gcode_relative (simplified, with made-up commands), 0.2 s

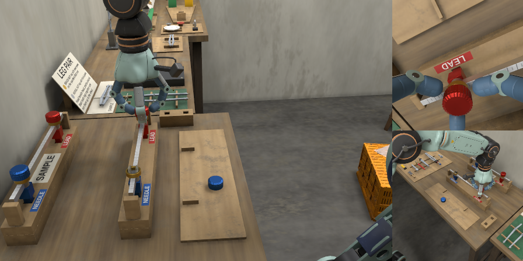R 553 -242 97, -1 -1 -100, 92 38 -1, 35, tips 0 -26 132, 23 13 132, -22 12 133. Camera 617 491 477, -21 -84 -50, -97 26 -3

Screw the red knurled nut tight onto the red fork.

G91 G1 X-0.1 Y0.0 Z0.3 A0.4 B-0.3 C25.8 S35.5
